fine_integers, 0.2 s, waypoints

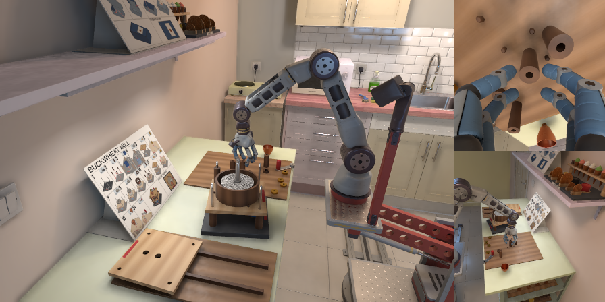R 790 12 73, -8 -12 -99, 86 -50 -1, 33, tips 18 -24 147, 18 25 146, -18 24 147, -18 -24 147. Base. Camera 554 1312 746, 22 -88 -43, -97 -25 1
78975,1222,7251,26653,15300,-1904,3310,1844,-2441,14658,1842,2469,14638,-1842,2374,14658,-1842,-2376,14665,0,0,0

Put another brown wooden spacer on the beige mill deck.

79052,1222,7079,26639,15309,-1872,1713,1843,-1525,14659,1842,1545,14639,-1842,1633,14658,-1842,-1747,14665,-2,12,0
